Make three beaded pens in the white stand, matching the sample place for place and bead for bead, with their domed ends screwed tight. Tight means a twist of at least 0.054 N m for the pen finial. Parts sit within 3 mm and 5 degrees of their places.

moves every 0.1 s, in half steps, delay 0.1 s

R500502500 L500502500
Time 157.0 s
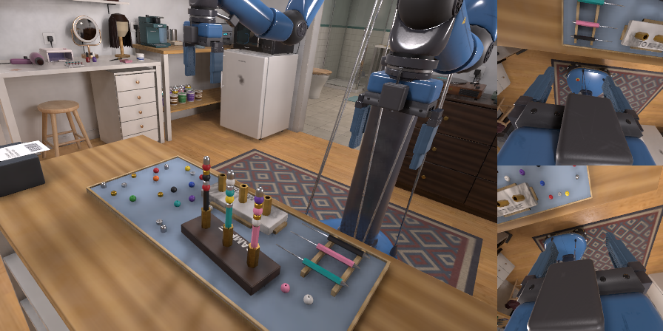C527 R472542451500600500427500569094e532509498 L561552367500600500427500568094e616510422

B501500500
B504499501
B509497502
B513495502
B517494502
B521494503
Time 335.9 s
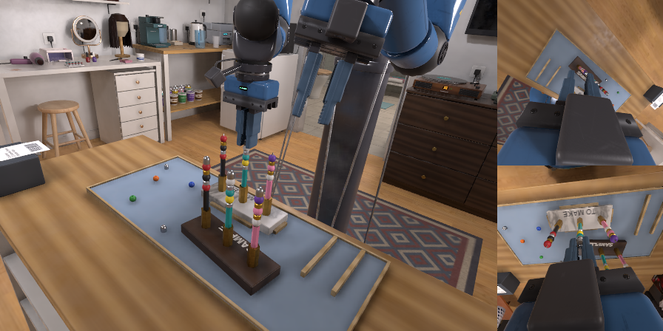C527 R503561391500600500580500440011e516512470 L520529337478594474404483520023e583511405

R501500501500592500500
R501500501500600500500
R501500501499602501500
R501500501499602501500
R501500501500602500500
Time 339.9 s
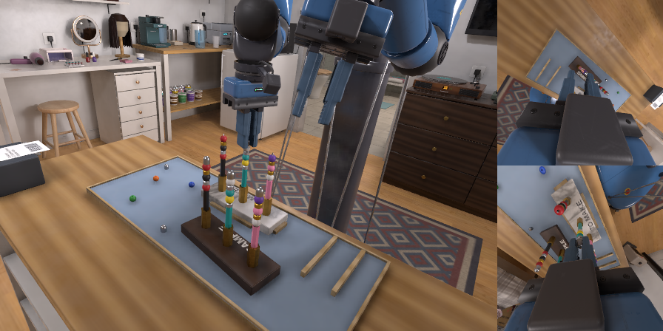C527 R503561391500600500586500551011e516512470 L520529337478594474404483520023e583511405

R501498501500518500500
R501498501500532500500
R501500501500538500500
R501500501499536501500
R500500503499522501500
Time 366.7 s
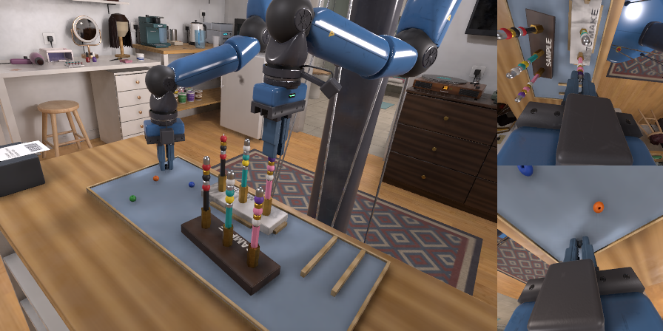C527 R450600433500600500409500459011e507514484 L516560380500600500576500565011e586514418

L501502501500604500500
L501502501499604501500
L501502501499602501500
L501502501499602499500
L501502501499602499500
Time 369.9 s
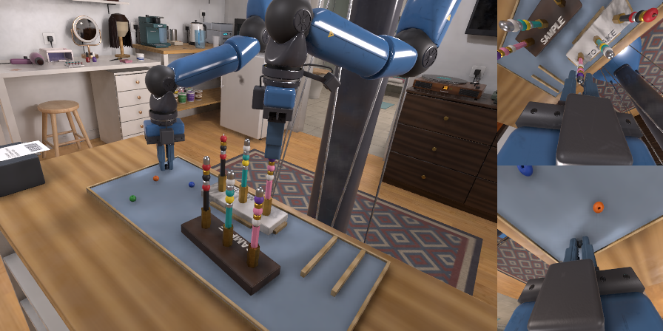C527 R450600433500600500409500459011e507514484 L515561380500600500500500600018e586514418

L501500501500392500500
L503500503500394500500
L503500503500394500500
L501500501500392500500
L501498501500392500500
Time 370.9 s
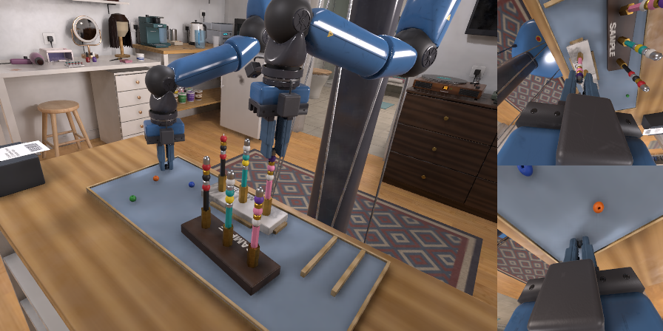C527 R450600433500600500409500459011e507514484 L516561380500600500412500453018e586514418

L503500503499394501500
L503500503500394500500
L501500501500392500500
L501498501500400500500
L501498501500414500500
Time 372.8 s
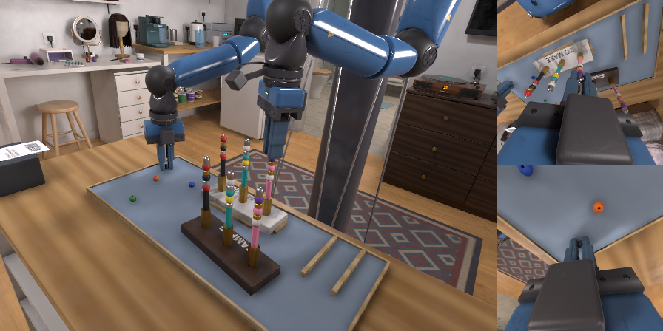C527 R450600433500600500409500459011e507514484 L516561381500600500530500405012e587514419

L501500501500518500500
L501500501500548500500
L501500501500576500500
L501500501500594500500
L501500501500604500500
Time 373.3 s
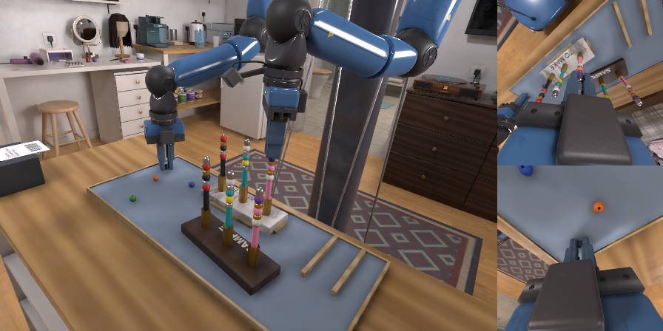C527 R450600433500600500409500459011e507514484 L516561381500600500496500400011e586514419

L501500501500606500500
L501500501500608500500
L501500501500608500500
L501500501500608500500
L501500501500606500500
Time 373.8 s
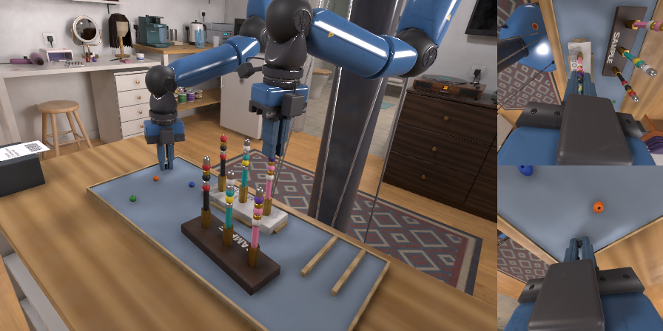C527 R450600433500600500409500459011e507514484 L516561381500600500413500451011e586514419

L501500501500606500500
L501500501500608500500
L501500501499608501500
L501500501499608501500
L501500501499606499500
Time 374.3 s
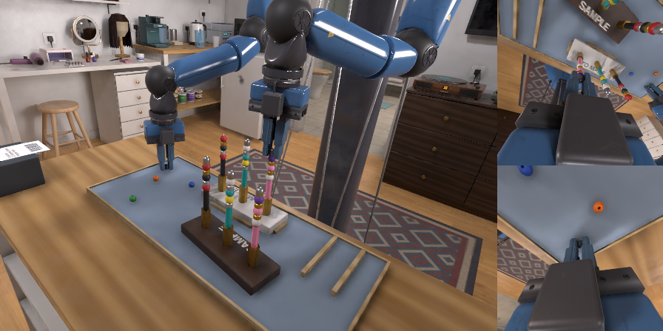C527 R450600433500600500409500459011e507514484 L516561381500600500413500549011e587514419

L501500501499606499500
L501500501500608500500
L501500501500608500500
L501500501500608500500
L501500501500608500500
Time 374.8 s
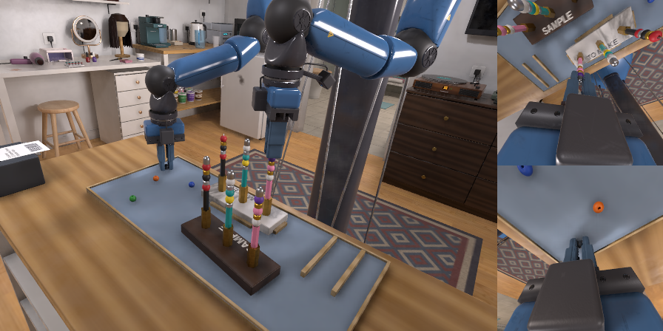C527 R450600433500600500409500459011e507514484 L516561381500600500497500600011e586514418

L501500501499606501500
L501500501499606501500
L501500501500608500500
L501500501500608500500
L501500501500606500500
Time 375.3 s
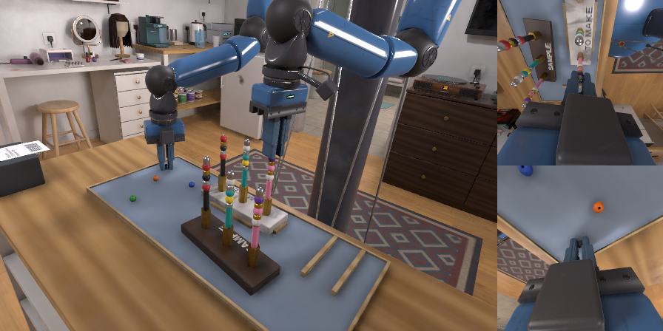C527 R450600433500600500409500459011e507514484 L516561381500600500584500554011e586514418

L501500501499608501500
L501500501499608501500
L501500501500606500500
L501500501500600500500
L501500501500588500500
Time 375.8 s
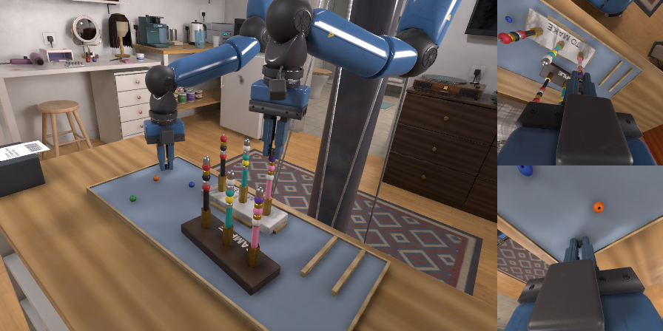C527 R450600433500600500409500459011e507514484 L516561381500600500590500456011e586514419

L501500501500560500500
L501500501500526500500
hold
hold
L501500501500500500510
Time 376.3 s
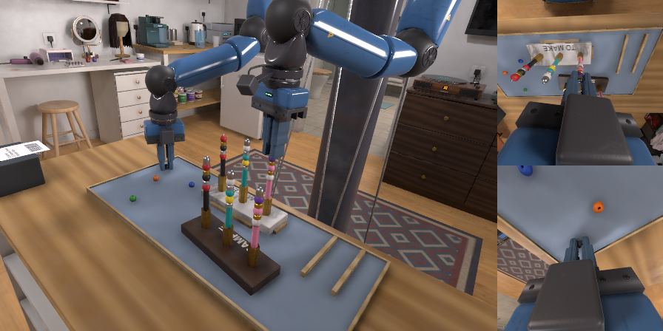C527 R450600433500600500409500459011e507514484 L516561381500600500561500421011e586514418

L501500501500500500507
hold
hold
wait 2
L501498501499496501500
L501498501499468501500
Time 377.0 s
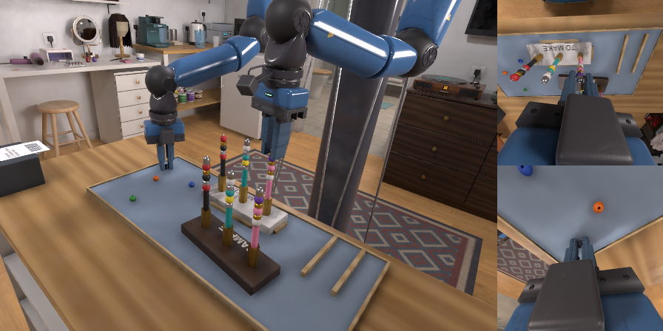C527 R450600433500600500409500459011e507514484 L516561381500600500561500421018e586514418

L501500501500438500500
L501500501500414500500
L501500501500398500500
L501500501500394500500
L501500501500394500500
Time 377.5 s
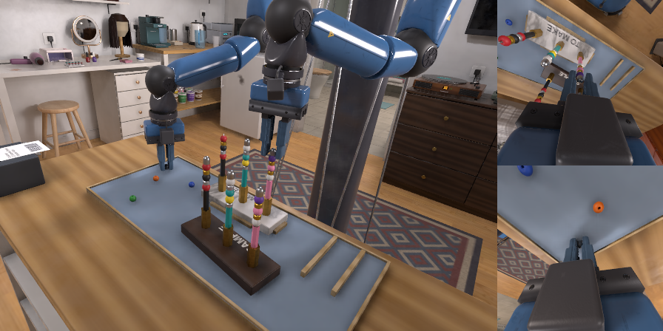C527 R450600433500600500409500459011e507514484 L516561380500600500596500472018e587514419

L501500501500392500500
L503498503500392500500
L503498503500394500500
L501500501500394500500
L501500501500392500500
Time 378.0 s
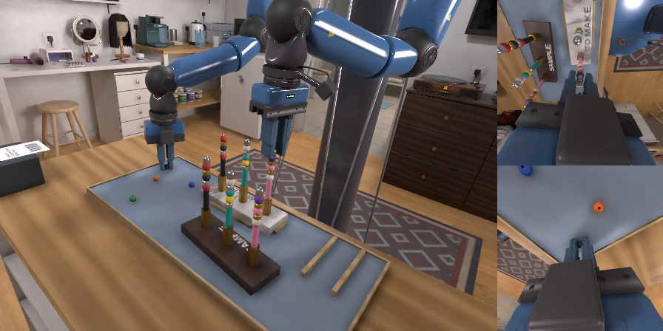C527 R450600433500600500409500459011e507514484 L516561381500600500574500568018e587514419

L501500501500392500500
L501500501500392500500
L500500503500392500500
L500500503500394500500
L501500501500394500500
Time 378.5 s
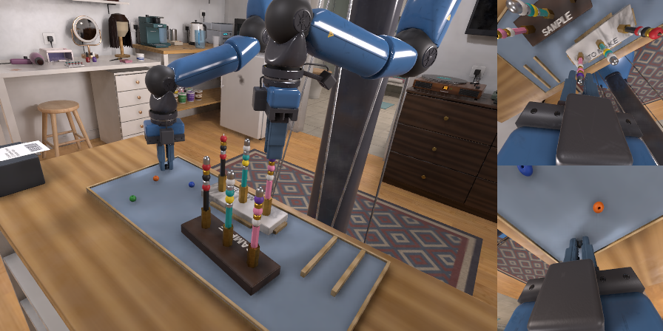C527 R450600433500600500409500459011e507514484 L516561381500600500480500598018e586514419

L501498501500392500500
L501498501500392500500
L501500501499394501500
L501500501499392501500
L503500503500392500500
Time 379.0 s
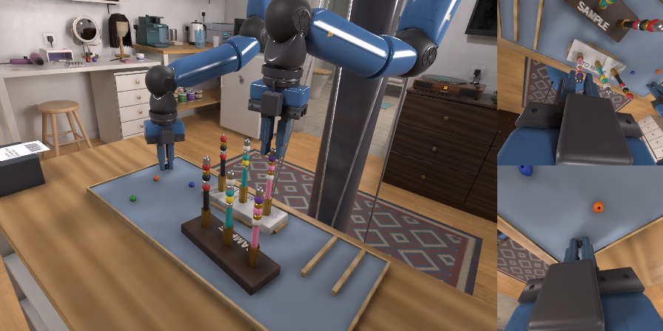C527 R450600433500600500409500459011e507514484 L515561380500600500406500533018e586514419

L501500501501392501500
L501500501500394500500
L501500501500394500500
L501500501500392500500
L501500501500392500500
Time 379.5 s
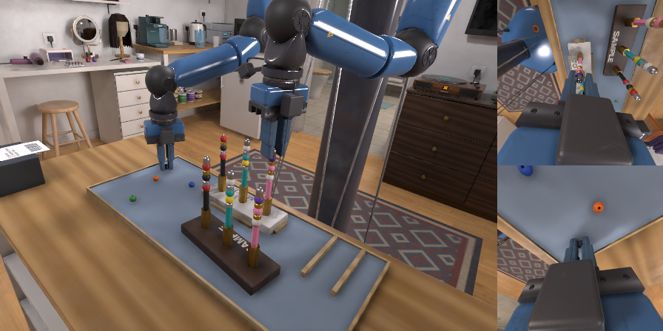C527 R450600433500600500409500459011e507514484 L515561381500600500423500437018e586514418

L501498501499392501500
L501498501499396501500
L503500503500408500500
L501500501500424500500
L501500501500456500500
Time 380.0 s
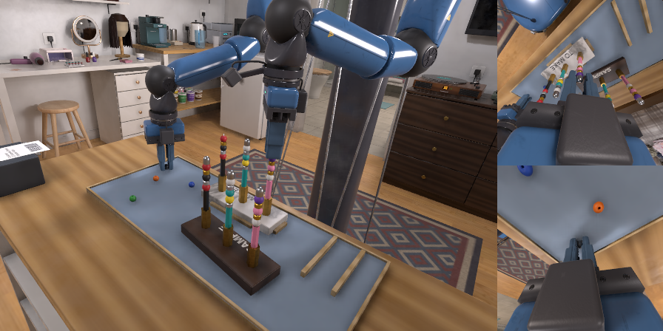C527 R450600433500600500409500459011e507514484 L516561381500600500510500401018e586514419

L501500501500484500500
hold
L501500501500502500490
hold
hold
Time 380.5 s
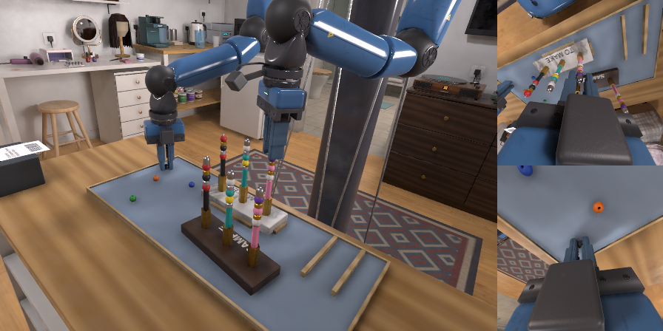C527 R450600433500600500409500459011e507514484 L516561381500600500530500405018e586514418

hold
L501498501500504500500
L501498501500532500500
L501500501500562500500
L501500501499586501500
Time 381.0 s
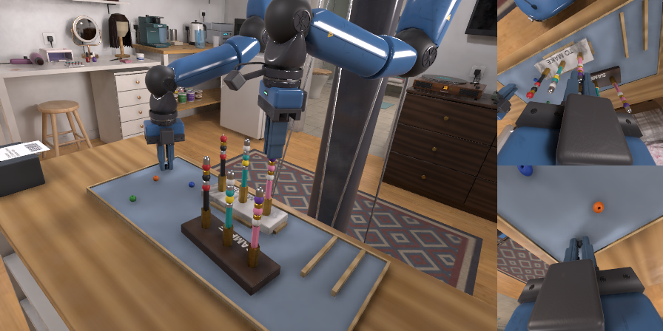C527 R450600433500600500409500459011e507514484 L516561380500600500519500402011e586514418

L503500503500600500500
L503500503500606500500
L501500501500608500500
L501500501500608500500
L501500501500608500500
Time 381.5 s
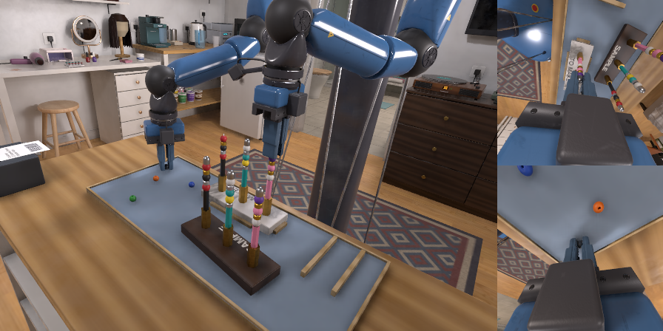C527 R450600433500600500409500459011e507514484 L516561381500600500433500426011e587514419

L501500501500608500500
L501500501500606500500
L501500501500606500500
L501500501500608500500
L501500501500608500500
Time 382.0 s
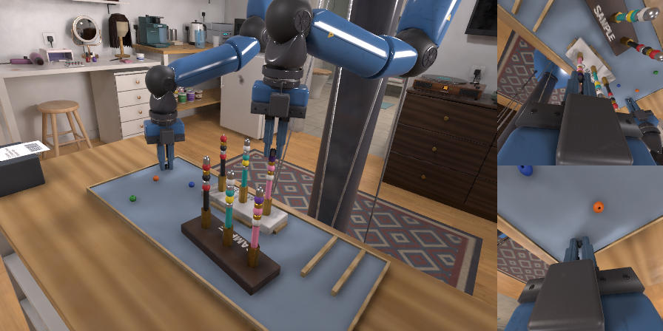C527 R450600433500600500409500459011e507514484 L516561381500600500402500519011e587514419

L501500501500606500500
L501500501500606500500
L501498501500608500500
L501500501500608500500
L501500501499608501500
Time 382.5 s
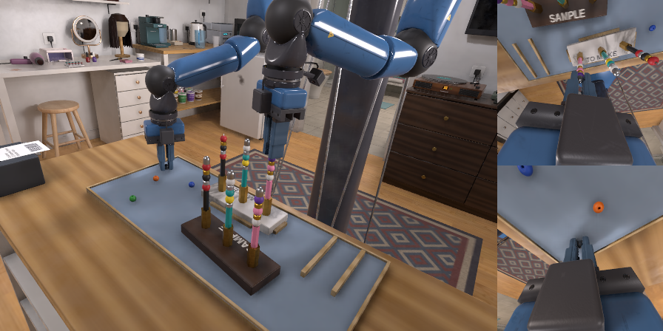C527 R450600433500600500409500459011e507514484 L516561381500600500466500594011e586514419

L501500501499606501500
L501500501500608500500
L501500501500608500500
L501498501500608500500
L501500501499606501500
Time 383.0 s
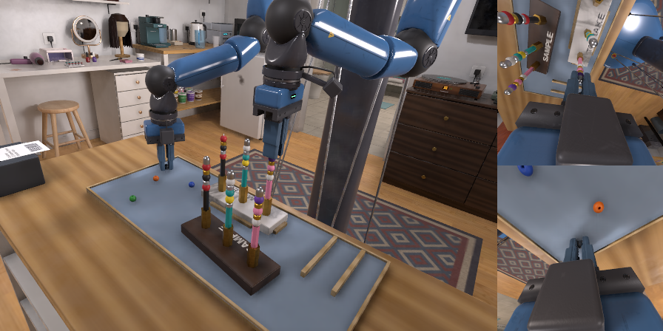C527 R450600433500600500409500459011e507514484 L516561381500600500563500577011e587514418

L501500501499606501500
L501500501499608499500
L501500501499608499500
L501500501500606500500
L501498501500604500500
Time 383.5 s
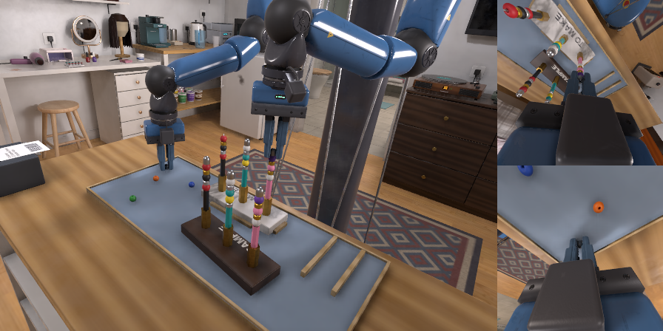C527 R450600433500600500409500459011e507514484 L516561381500600500599500485011e586514418

L501500501500594500500
L501500501500576500500
L501500501500544500500
hold
L501500501500502500500
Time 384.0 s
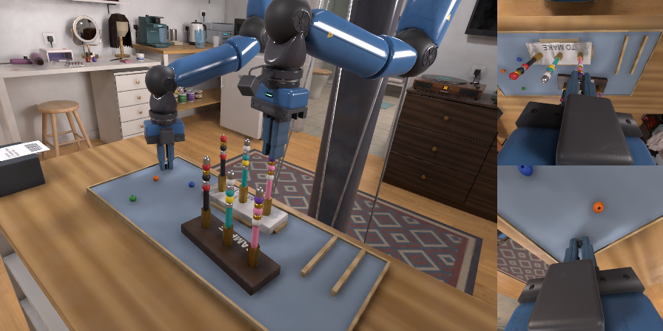C527 R450600433500600500409500459011e507514484 L516561381500600500562500421011e586514418

hold
L501498501499500501507
hold
hold
hold
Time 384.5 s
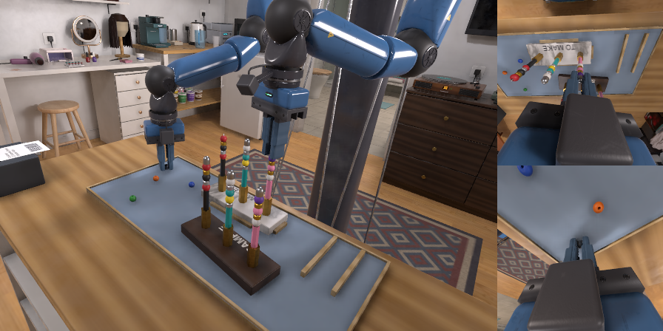C527 R450600433500600500409500459011e507514484 L516561380500600500561500421018e587514419

L503500503500494500500
L501500501500468500500
L501500501500438500500
L501500501500414500500
L501500501500400500500
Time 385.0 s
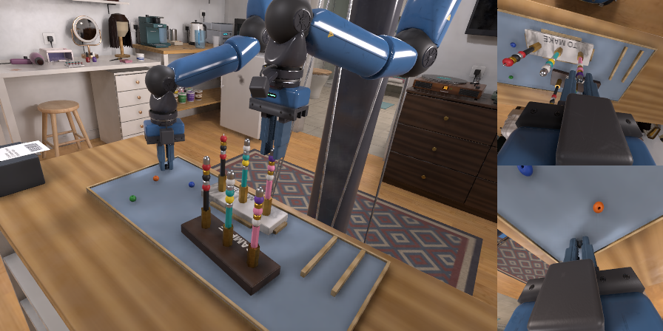C527 R450600433500600500409500459011e507514484 L516561380500600500583500445018e587514419

L501500501500394500500
L501500501500392500500
L501500501500392500500
L501500501500392500500
L503500503500392500500
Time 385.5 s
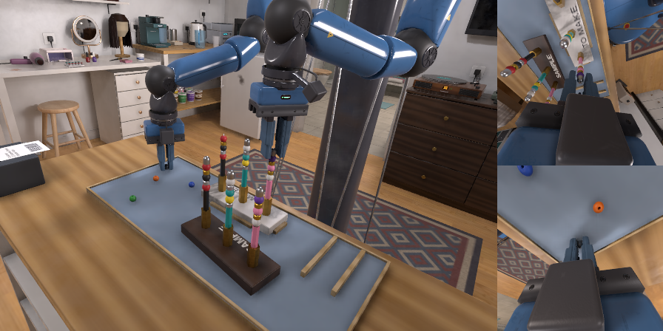C527 R450600433500600500409500459011e507514484 L516561380500600500591500542018e586514418

L503498503500394500500
L501498501500394500500
L501500501500392500500
L501500501500392500500
L501500501500394500500
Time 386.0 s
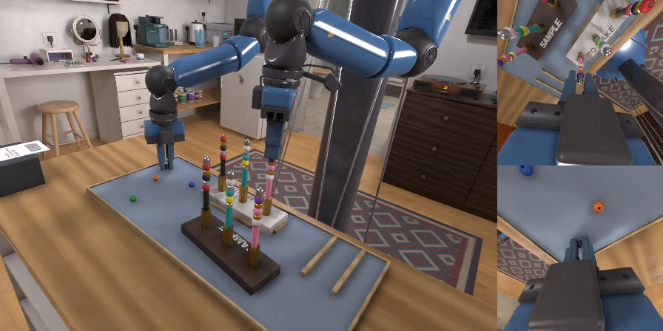C527 R450600433500600500409500459011e507514484 L516561381500600500510500599018e586514418

L501500501499392501500
L501500501499392501500
L501500501500394500500
L501500501500392500500
L501500501500392500500
